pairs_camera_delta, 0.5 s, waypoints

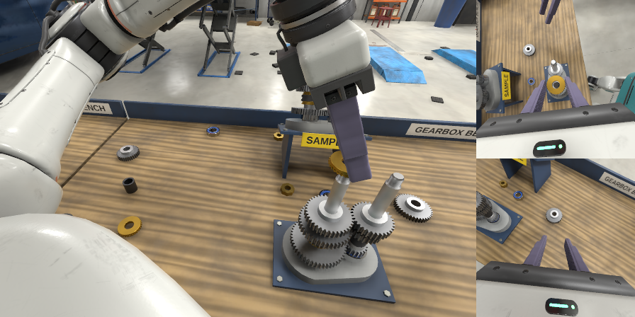R 471 106 354, -14 29 95, 97 -16 19, 47. L 150 -4 301, 45 72 53, -13 64 -76, 49. Base. Head 40 40. Camera 455, 0 -76 -65

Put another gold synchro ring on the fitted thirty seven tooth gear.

R: position x=+0 y=+0 z=+0 | L: position x=+0 y=+24 z=+20 grip=-10 | base forward=+0 left=+0 turn_left=+0.0
